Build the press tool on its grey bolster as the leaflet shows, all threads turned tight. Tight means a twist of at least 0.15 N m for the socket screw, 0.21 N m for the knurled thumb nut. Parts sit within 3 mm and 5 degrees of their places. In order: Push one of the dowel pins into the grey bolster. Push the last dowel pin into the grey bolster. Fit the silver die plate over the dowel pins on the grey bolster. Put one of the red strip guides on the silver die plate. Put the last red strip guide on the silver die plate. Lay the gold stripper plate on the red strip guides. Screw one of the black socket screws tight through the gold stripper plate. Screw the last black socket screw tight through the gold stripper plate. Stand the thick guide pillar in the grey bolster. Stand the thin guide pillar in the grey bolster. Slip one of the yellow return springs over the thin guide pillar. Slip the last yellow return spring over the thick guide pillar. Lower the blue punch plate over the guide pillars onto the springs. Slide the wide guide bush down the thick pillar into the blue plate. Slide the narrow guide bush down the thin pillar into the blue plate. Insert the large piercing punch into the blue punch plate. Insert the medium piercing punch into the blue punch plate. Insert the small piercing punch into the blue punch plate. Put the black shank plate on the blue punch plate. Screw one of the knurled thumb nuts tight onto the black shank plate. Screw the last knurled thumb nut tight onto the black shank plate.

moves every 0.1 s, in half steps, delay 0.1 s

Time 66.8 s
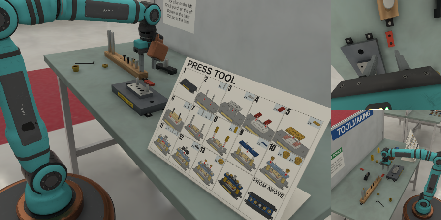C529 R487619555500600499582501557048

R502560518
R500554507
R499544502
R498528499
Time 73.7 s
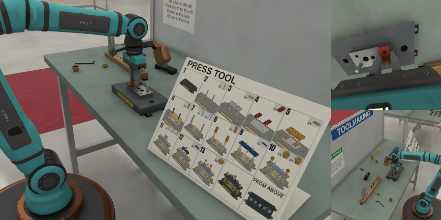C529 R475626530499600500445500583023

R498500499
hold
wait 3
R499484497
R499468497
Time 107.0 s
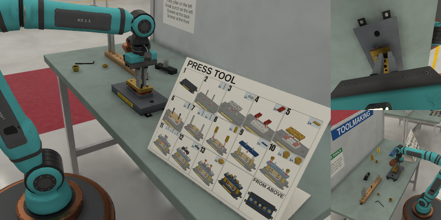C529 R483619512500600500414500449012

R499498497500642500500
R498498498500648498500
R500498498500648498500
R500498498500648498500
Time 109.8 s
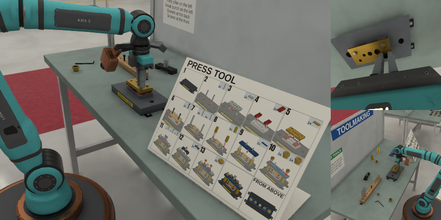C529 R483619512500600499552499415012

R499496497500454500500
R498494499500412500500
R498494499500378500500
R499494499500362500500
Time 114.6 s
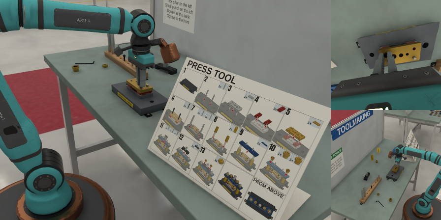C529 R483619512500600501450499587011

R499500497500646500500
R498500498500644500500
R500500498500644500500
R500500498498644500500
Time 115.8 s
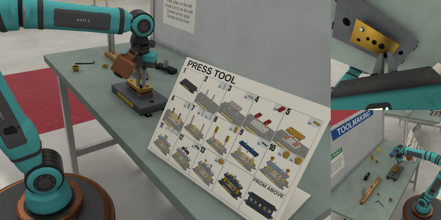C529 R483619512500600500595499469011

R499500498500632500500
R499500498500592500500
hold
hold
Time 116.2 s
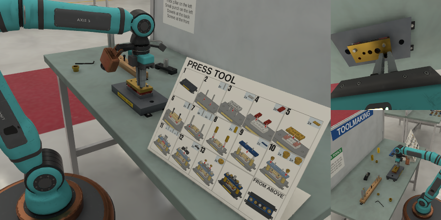C529 R483619512500600500556500417011

hold
hold
hold
R499500497500498500510
R499500497500490500500
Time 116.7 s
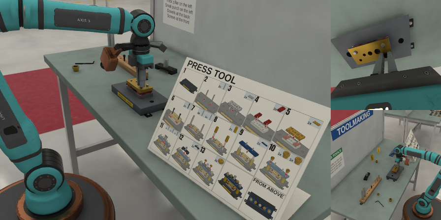C529 R483619512500600500552500415011

R499500497500454500500
R498498499500412500500
R498498499500378500500
R499498499500362500500
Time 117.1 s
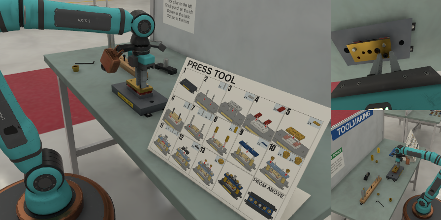C529 R483619511500600500568500426021

R499498498500356500500
R499498498500356500500
R498498501500356500500
R498498500500356500500
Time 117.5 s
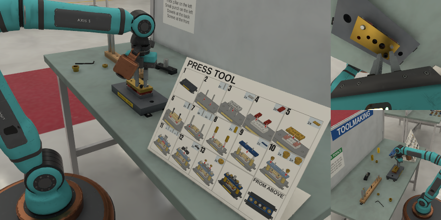C529 R483619511500600500600500495021

R498498500500354500500
R499498497501354498500
R499498497501356498500
R499498499501356499500
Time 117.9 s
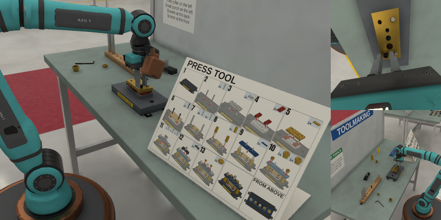C529 R483619512500600500573500568021

R499498498500356500500
R497498499500354500500
R498498498500354500500
R498498498502356500500
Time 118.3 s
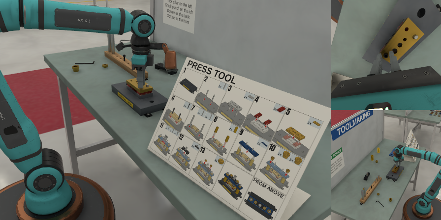C529 R483619512500600500502500600021

R498498498502356500500
R498498499502356501500
R498498499500356500500
R499498499500354500500
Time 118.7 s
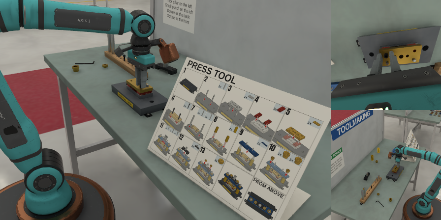C529 R483619511500600500429500571021

R499498498502354499500
R499498498502356499500
R500498498500356500500
R500498500500356500500
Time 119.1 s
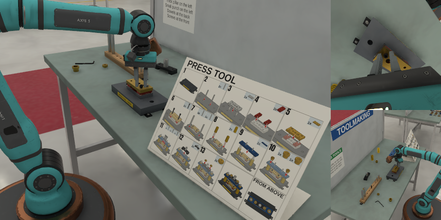C529 R483619511500600500400500498021

R498498500500354502500
R498498499499354502500
R498498499500356500500
R499498499500356500500
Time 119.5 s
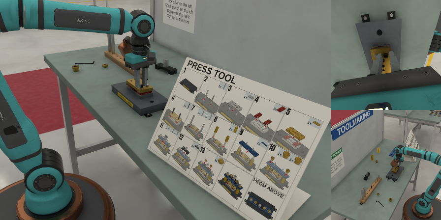C529 R483619512500600500432500426021

R499498498500356500480
R499498498500384500500
R500498498500428500500
R500498498500496500500
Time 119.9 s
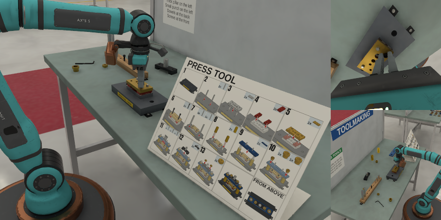C529 R483619512500600500503500400012

R498498498500560500500
R498498498500608500500
R498498498500632500500
R500498498500640500500
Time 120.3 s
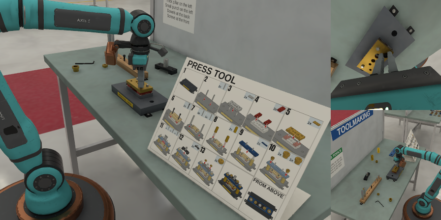C529 R483619512500600500488500401012

R499498498500644500500
R499498498500646500500
R499498498500646500500
R498498499500644500500
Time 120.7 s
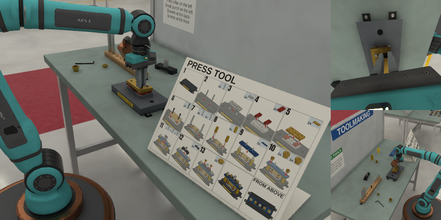C529 R483619512500600500421500439012

R498498499501644498500
R499498498501644498500
R500498498500644498500
R500498498500644500500
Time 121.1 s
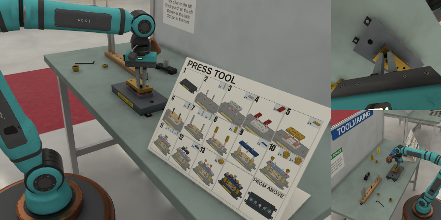C529 R483619512500600500401500514011

R499498498500646500500
R499498498499646498500
R499498499499646499500
R500498497498644499500
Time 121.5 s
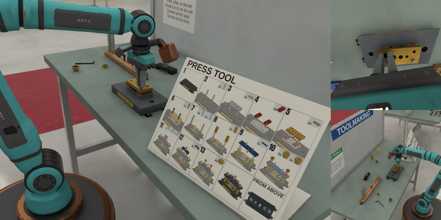C529 R483619512500600501442499581011

R501498498498644499500
R500498498498644500500
R500498498498644500500
R500498498500644500500
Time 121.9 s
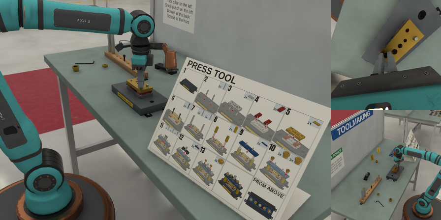C529 R483619512500600500518500598011

R499498498500646500500
R501498497500646500500
R500498497499646501500
R499498497499644502500
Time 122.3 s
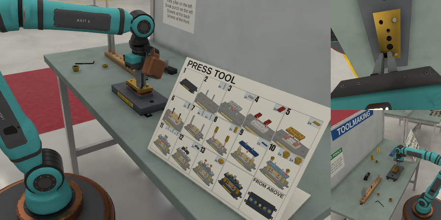C529 R483619512500600500583499555011

R499498497499644502500
R498498498500644500500
R500498498500644500500
R499498496500644500500
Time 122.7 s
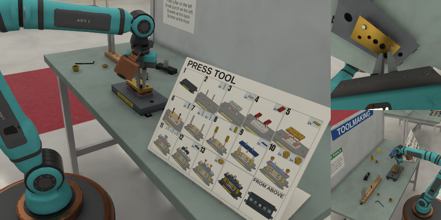C529 R483619512500600500598500478011

R498498496501632502500
R499498498500592500500
hold
hold
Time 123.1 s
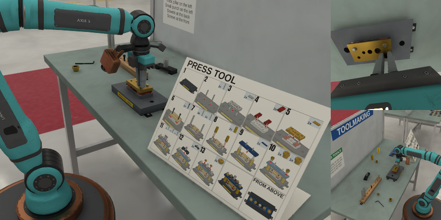C529 R483620512500600500559500419011

hold
R499498497500502500500
hold
hold
R499498497500500500510
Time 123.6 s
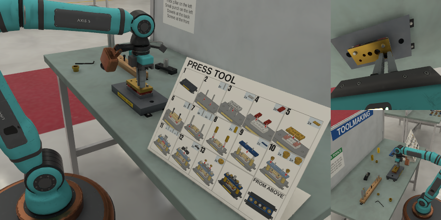C529 R483620512500600500552500415011

R499498497500490500500
R499498497500454500500
R498498499500410500500
R498498499500378500500
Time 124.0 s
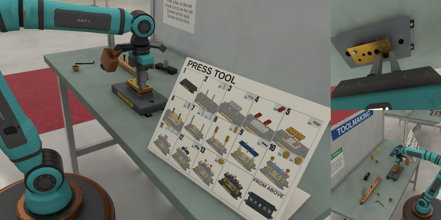C529 R483619511500600500558500418021

R499498499500362500500
R499498498500358500500
R497498499500356500500
R498498499500356500500
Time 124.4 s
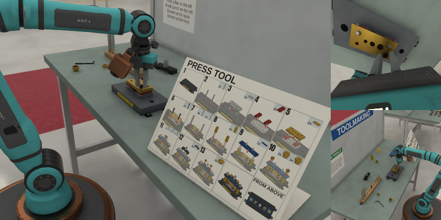C529 R483619511500600500597500475021

R498498500500356498500
R498498500500356498500
R498498499501354498500
R498498499500354500500
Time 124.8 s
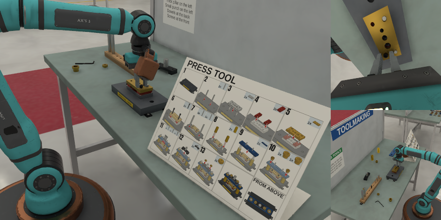C529 R483619512500600500585500552021

R499498499500354500500
R499498498500356500500
R499498498502356499500
R500498498502356500500
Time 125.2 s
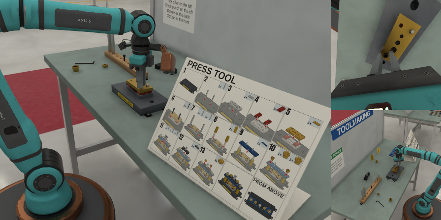C529 R483619512500600500521500598021

R498498498502356498500
R498498498500356498500
R498498499500356500500
R498498499500354500500
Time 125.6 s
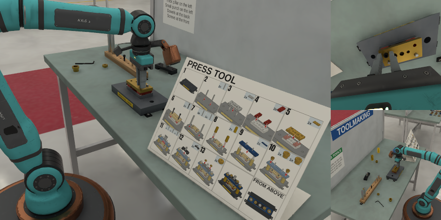C529 R483619512500600500445500583021

R499498499500354500500
R499498498500354500500
R499498498500356500500
R500498498500356502500
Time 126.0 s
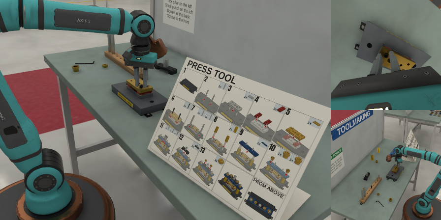C529 R483619512500600500402500518021

R498498498500356502500
R498498498502356502500
R498498499502356501500
R498498499500354500500
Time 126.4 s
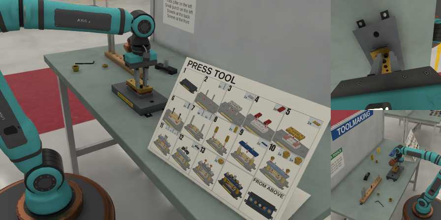C529 R483619511500600500419500442021

R499498499500354500500
R499498498500356500480
R499498498500384500500
R500500500500428500500
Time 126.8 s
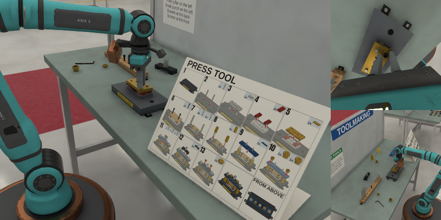C529 R483619511500600500486500401017

R498500498500494500500
R498500498500560500500
R498500498500608500500
R498500498500634500500
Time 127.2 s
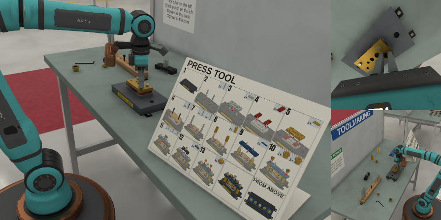C529 R483619512500600500504500400012

R498500498500642500500
R499500498500644500500
R499500498500644500500
R499500498500644500500
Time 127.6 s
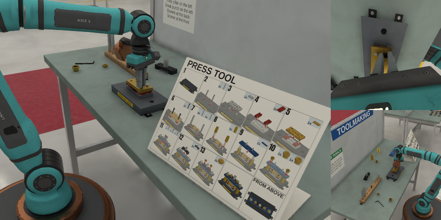C529 R483619512500600500435500424012

R498500499500644500500
R499500497500646500500
R499500498500646500500
R500500498500646500500
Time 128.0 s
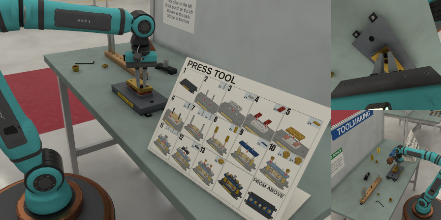C529 R483619512500600500400500494012

R500500498500644500500
R499500498500644500500
R499500498499644498500
R499500499499644499500
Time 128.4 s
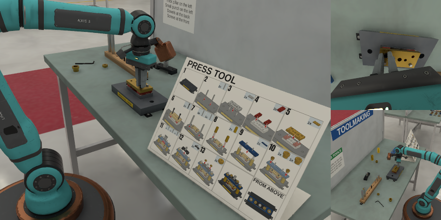C529 R483620512500600501427499568012

R500500497498644499500
R499500497498646499500
R500500498498644500500
R500500498498624500500
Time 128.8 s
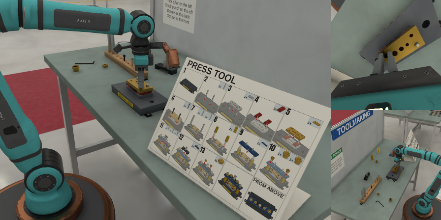C529 R483620512500600501498499600012

R500500498500594500500
R499500498500570500500
R499500498500556500500
R499500498500552500500
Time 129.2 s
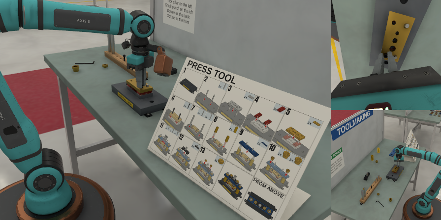C529 R483620512500600500555500584012

R500500497500550500500
R500500497500564500500
R500500497500592500500
R500500497500618500500
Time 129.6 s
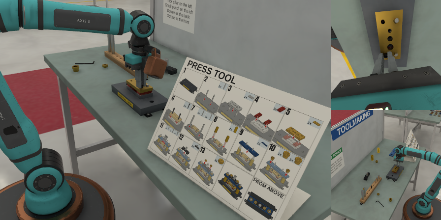C529 R483620512500600500577500564012

R499500497500634500500
R499500497500630500500
R498500498500606500500
R500500498500580502500
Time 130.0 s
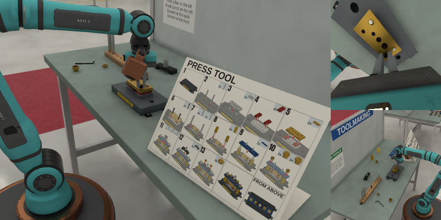C529 R483620512501600500600499501012

R500500498500560502500
R500500498500552500500
R499500498500550500500
R499500498500556500500
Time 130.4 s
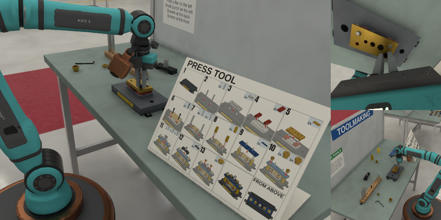C529 R483620512500600500592500462012

R499500498500580500500
R499500498500602500500
R499500498500586500500
hold
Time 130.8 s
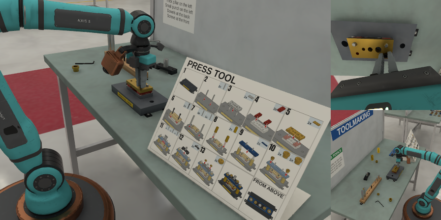C529 R483620512500600500570500429012

hold
hold
R499500497500502500500
hold
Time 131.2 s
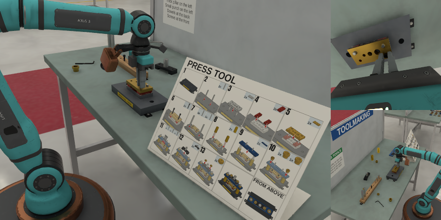C529 R483620512500600500552500415012

hold
R499500497500498500510
R499500497500490500508
R498498499500452500500
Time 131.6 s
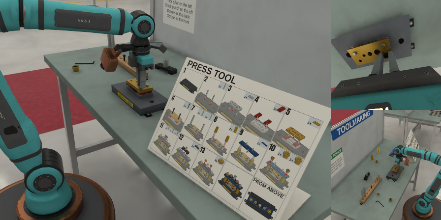C529 R483620512500600500552500414022

R498498499500410500500
R498498499500378500500
R499498499500362500500
R499498498500358500500
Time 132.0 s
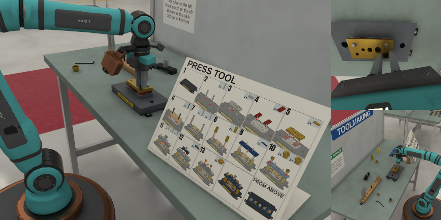C529 R483620511500600500580500440020

R499498498500356500500
R498498499500356500500
R498498500500354498500
R498498500500354498500
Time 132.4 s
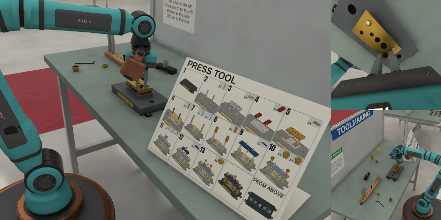C529 R483620511499600500599501515020

R498498499501354498500
R498498499500356500500
R499498499500356500500
R499498498500356500500
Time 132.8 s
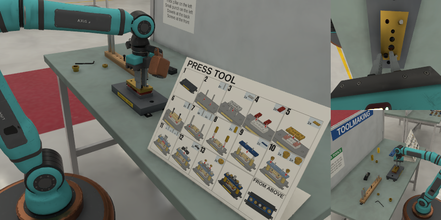C529 R483620512500600500558500582020

R499498498502356499500
R500498498502356500500
R498498498502356500500
R498498498500354500500
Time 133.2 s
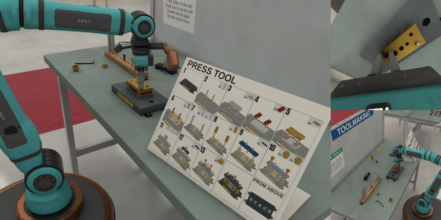C529 R483620512500600500482500598020

R498498499500354500500
R498498499500354500500
R499498499500356500500
R499498498501356502500
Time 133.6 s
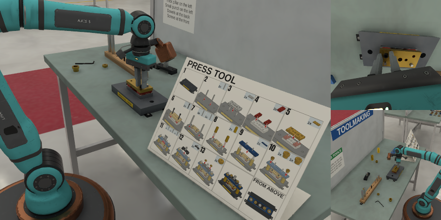C529 R483620512500600500416500555020

R499498498501356502500
R500498498502356502500
R498498498502356500500
R498498498500354500500
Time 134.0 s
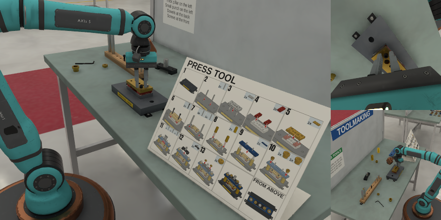C529 R483620512500600500402500478020

R498498499500354500500
R498498499500354500500
R499498499500356500500
R499498498500356500480
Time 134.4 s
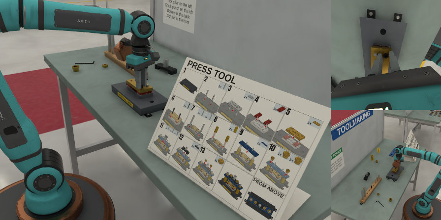C529 R483620512500600500448500414020

R499498498500384500500
hold
R498498498498496500500
R498498498498560500500
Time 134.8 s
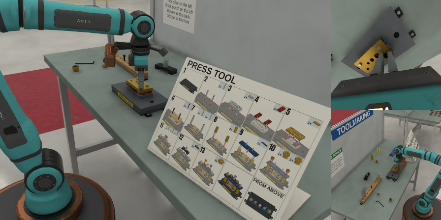C529 R483620512500600500512500401012

R498498498500608500500
R498498498500632500500
R498498498500642500500
R499498498500644500500
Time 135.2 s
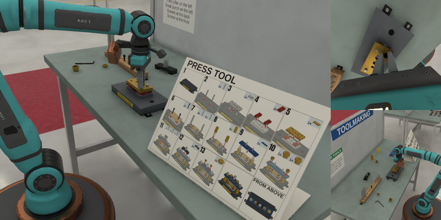C529 R483620512500600500470500405012

R499498498500646500500
R499498498500644500500
R498498499501644498500
R498498499501644498500
